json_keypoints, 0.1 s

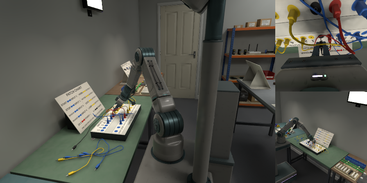R 512 -395 93, 59 3 -81, -5 100 0, 11. Base. Camera -12 678 639, 28 -90 -32, -96 -28 -5
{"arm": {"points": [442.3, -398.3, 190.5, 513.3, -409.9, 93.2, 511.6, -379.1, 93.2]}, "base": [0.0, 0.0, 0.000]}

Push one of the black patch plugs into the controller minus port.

{"arm": {"points": [441.9, -398.0, 184.7, 512.6, -404.1, 87.4, 511.5, -384.1, 87.4]}}
